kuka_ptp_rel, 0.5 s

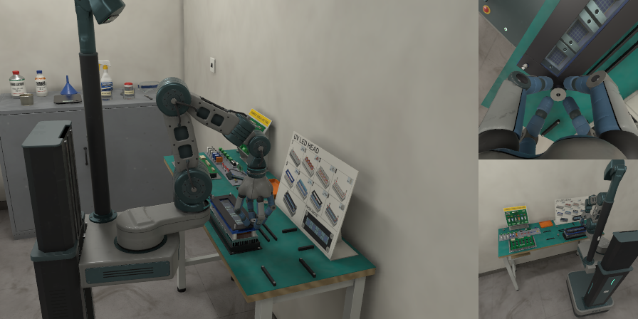R joints -14 16 -19 147 0 52 -6, 420 35 99, 1 0 -100, 100 7 1, 30, tips 0 -25 158, 25 0 157, 0 25 157, -25 0 158. Torso joints 537. Base. Camera 92 -1200 792, 20 91 -36, 98 -20 3

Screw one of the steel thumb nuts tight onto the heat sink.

PTP_REL {A1 -0.08, A2 -0.13, A3 0.10, A4 -0.20, A5 0.37, A6 0.36, A7 -63.02}
GRIP(30.2)
